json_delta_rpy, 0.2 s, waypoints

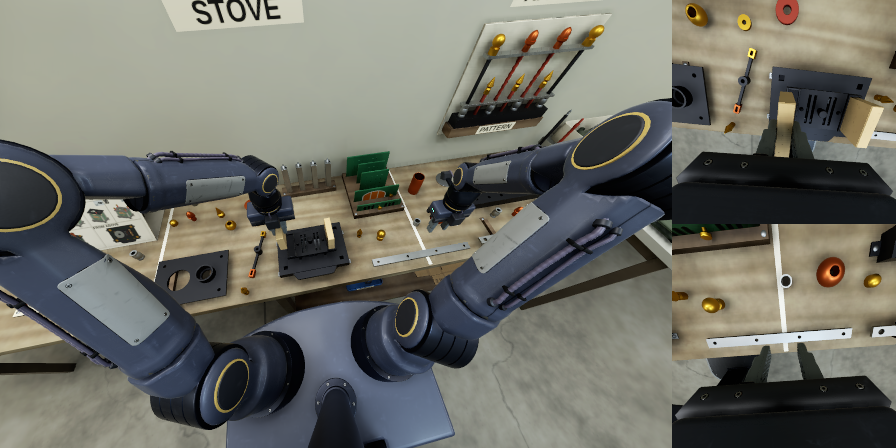R 342 -408 140, 0 1 -100, 0 -100 -1, 38. L 402 82 189, 1 1 -100, 2 -100 -1, 20. Base. Camera 40 -15 755, 52 -11 -85, -20 -98 0

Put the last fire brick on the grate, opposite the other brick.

{"right": {"position": {"x": 0.1, "y": 0.8, "z": -0.1}, "rotation": {"roll": -0.5, "pitch": -0.1, "yaw": 0.0}}, "left": {"position": {"x": -1.3, "y": -19.3, "z": -29.0}, "rotation": {"roll": 0.1, "pitch": 0.2, "yaw": -1.1}, "grip": 0.00}, "base": {"forward": -0.2, "left": 0.2, "turn_left": 0.0}}
